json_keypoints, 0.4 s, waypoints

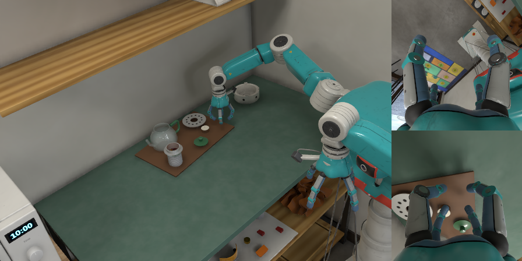R 207 -723 60, -1 -1 -100, 62 78 -1, 52, tips 0 -33 123, 33 0 123, 0 32 123, -33 0 123. L 412 71 344, 0 0 -100, 0 -100 0, 126, tips 0 73 123, 73 0 123, 0 -73 123, -73 0 123. Base. Camera 1030 553 1109, -38 -71 -59, -83 54 -12
{"right": {"points": [207.8, -722.1, 180.4, 184.3, -750.8, 60.8, 229.0, -694.7, 60.1], "thumb": [0.0, -32.6, 122.8], "index": [32.6, 0.0, 123.2], "middle": [0.0, 32.5, 123.1], "ring": [-32.5, 0.0, 123.2]}, "left": {"points": [412.6, 71.4, 463.7, 412.3, -1.8, 343.7, 412.3, 144.3, 343.6], "thumb": [0.0, 72.7, 123.1], "index": [72.8, 0.0, 123.1], "middle": [0.0, -72.8, 123.1], "ring": [-72.8, 0.0, 123.1]}, "base": [0.0, 0.0, 0.000]}

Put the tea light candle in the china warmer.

{"right": {"points": [285.6, -751.3, 180.9, 259.0, -778.2, 61.4, 309.2, -726.9, 60.3], "thumb": [0.0, -32.6, 122.9], "index": [32.9, 0.0, 123.2], "middle": [0.0, 32.3, 123.2], "ring": [-32.9, 0.0, 123.2]}, "left": {"points": [412.8, 71.3, 463.6, 412.6, -1.8, 343.6, 412.5, 144.3, 343.6]}, "base": [-0.2, 0.0, 0.000]}
